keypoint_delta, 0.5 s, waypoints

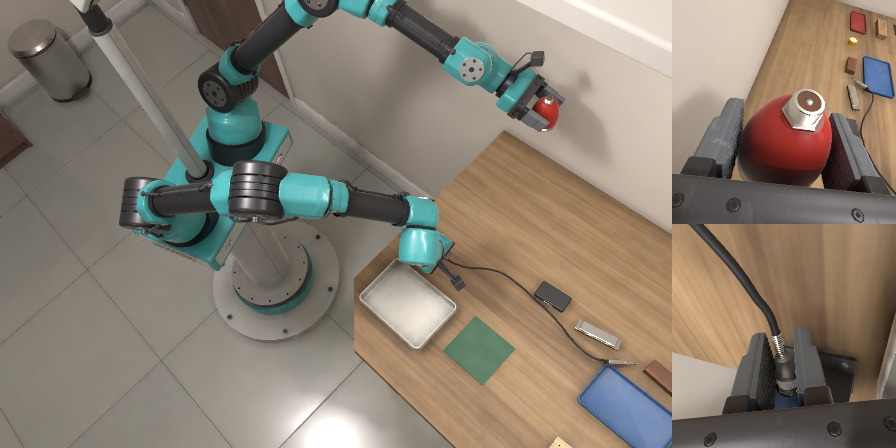R 45 1334 610, 27 91 32, -65 42 -63, 18. L 296 1068 810, 75 35 -56, -60 1 -80, 60. Camera 1396, -14 87 47, 99 16 0

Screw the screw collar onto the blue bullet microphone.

R561495562366533369388490391 L500499501504501507494500490
